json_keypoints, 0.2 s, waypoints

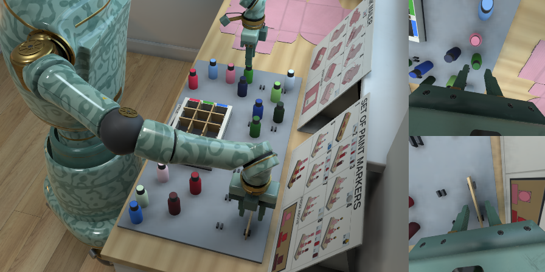R 654 -311 38, 0 1 -100, 100 -1 0, 36. L 535 212 108, 1 -1 -100, 0 100 -1, 36. Base. Camera 718 -927 983, -19 65 -74, 96 28 -1
{"right": {"points": [653.6, -311.3, 157.7, 625.8, -310.4, 37.6, 681.8, -311.0, 37.7]}, "left": {"points": [533.5, 213.6, 228.1, 534.6, 240.3, 107.8, 534.5, 184.2, 108.4]}, "base": [0.0, 0.0, 0.000]}

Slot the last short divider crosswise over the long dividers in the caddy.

{"right": {"points": [653.0, -310.3, 151.9, 625.4, -309.4, 31.8, 681.4, -309.9, 32.0]}, "left": {"points": [533.7, 213.6, 227.9, 534.7, 240.3, 107.6, 534.6, 184.2, 108.2]}, "base": [0.1, 0.0, 0.000]}
